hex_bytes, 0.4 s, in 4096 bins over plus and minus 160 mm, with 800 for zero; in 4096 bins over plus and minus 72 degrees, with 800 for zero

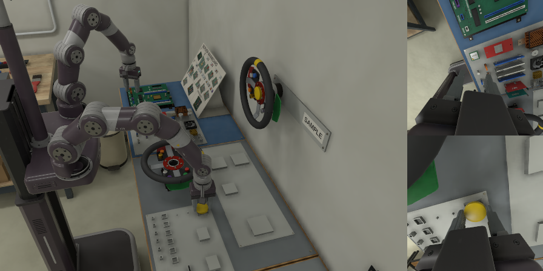R 15 1056 906, 0 100 1, 98 -1 19, 49. L -349 888 1534, 1 100 0, 97 -1 -24, 46. Base. Camera 1951, 1 61 79, 100 -2 0

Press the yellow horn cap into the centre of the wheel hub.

80780075A80080080095E800800800800800800820800800800
